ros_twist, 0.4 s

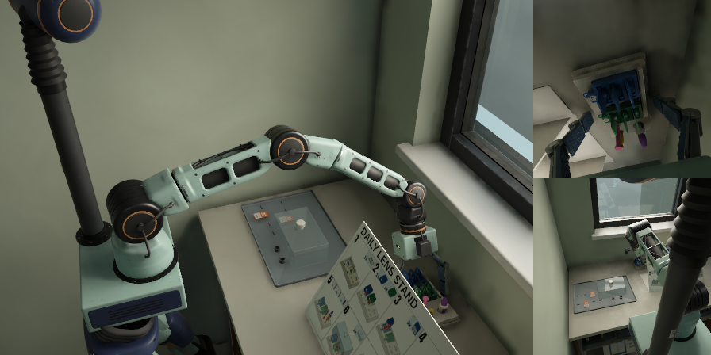R 690 -146 24, 1 -42 -91, 100 4 -1, 122. Base. Camera 63 -978 1110, 22 79 -58, 96 -29 -4

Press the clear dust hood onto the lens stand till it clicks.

twist: {linear: {x: 0.000, y: 0.000, z: 0.125}, angular: {x: 0.00, y: 0.00, z: 0.00}}
gripper: {position: 0.121}
cmd_vel: {linear: {x: 0.000, y: 0.000}, angular: {z: 0.000}}
